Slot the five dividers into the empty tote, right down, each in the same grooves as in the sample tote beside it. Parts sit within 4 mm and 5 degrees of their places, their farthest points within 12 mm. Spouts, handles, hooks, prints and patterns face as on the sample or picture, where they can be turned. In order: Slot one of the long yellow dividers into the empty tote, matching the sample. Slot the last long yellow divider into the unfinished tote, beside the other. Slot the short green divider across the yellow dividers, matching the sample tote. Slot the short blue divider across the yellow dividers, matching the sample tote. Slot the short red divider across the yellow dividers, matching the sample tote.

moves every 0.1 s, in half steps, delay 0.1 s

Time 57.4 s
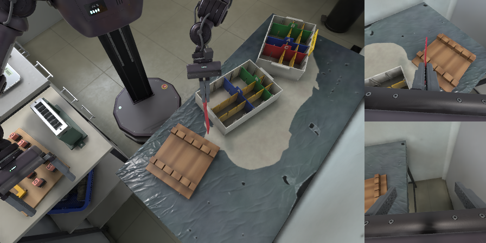C565 R407636261556563445429501430110e328629348 L512655341510563423401500488002e545595458

L571502555500464500500
L571504555500464500500
L571504555500464500500
L570504554500466500500
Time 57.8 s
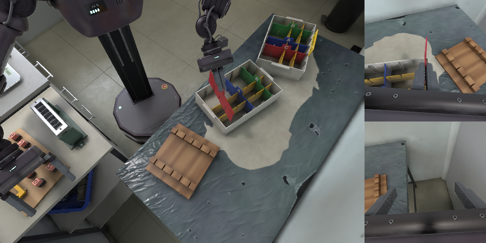C565 R407636260556563445429501430110e328629348 L528656352530563428408500461002e542593469

L558514547501472498500
L541526535501480498500
L522536519500488500500
L507538508
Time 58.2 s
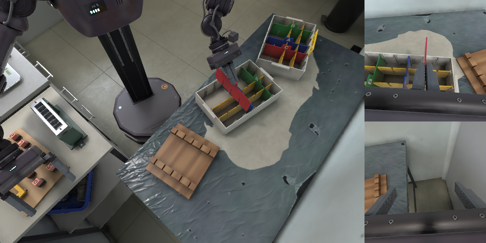C565 R407636261556563445429501430110e328629348 L539660361543563436417500444002e540592476

L499524502
hold
hold
hold
hold
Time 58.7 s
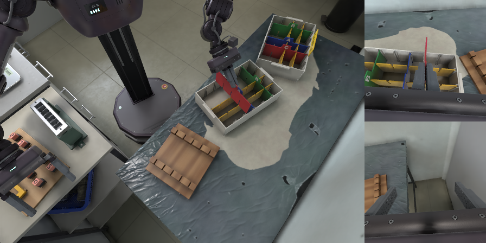C565 R407636260556563445429501430110e328629348 L539664361544563436417500444002e540593475

hold
L498498499
hold
L497498501
hold
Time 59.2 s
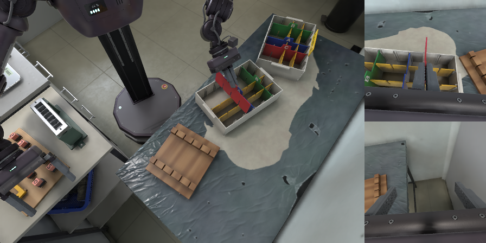C565 R407636260555563445429501430110e328629348 L539664361544563436417500444002e540593475

hold
L499502502502500501500
L501506503504500502500
L501508503504500502500
L499510502
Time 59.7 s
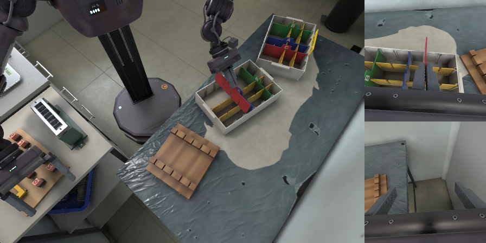C565 R407636260555563445429501430110e328629348 L539665361543564437418500443002e541593474

L500508500
L503506497
L501506498498500499500
L499508502496500498500
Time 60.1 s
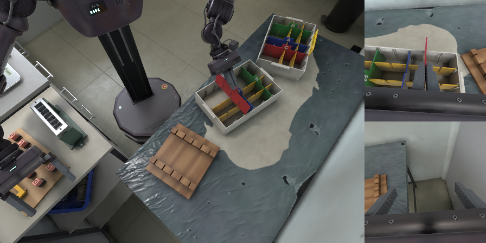C565 R407636261555563445429501430110e328629348 L539667360543565437417500444002e541594473

L500510504496500498500
L499510506496500498500
L500508504
hold
